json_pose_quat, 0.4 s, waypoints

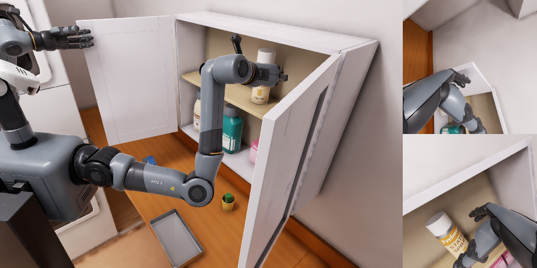R 349 -685 1631, 89 1 -46, 1 -100 -1, 96, tips 16 -12 122, 29 106 123, 6 106 125, -13 41 66. L 424 -33 1732, 28 -95 15, -91 -21 37, 96, tips 17 13 122, 29 -106 123, 6 -107 125, -18 -107 121. Camera -439 -582 1910, 82 11 -56, 13 -99 0
{"right": {"position": [0.349, -0.685, 1.631], "rotation": [0.004, -0.854, -0.001, -0.521], "gripper": 0.096, "thumb": [0.016, -0.012, 0.122], "index": [0.029, 0.106, 0.123], "middle": [0.006, 0.106, 0.125], "ring": [-0.013, 0.041, 0.066]}, "left": {"position": [0.424, -0.033, 1.732], "rotation": [0.560, 0.585, -0.284, 0.513], "gripper": 0.096, "thumb": [0.017, 0.013, 0.122], "index": [0.029, -0.106, 0.123], "middle": [0.006, -0.107, 0.125], "ring": [-0.018, -0.107, 0.121]}}

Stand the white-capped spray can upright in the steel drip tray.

{"right": {"position": [0.371, -0.690, 1.621], "thumb": [0.017, -0.010, 0.123], "index": [0.029, 0.103, 0.124], "middle": [0.006, 0.104, 0.124]}, "left": {"position": [0.423, -0.032, 1.732]}}
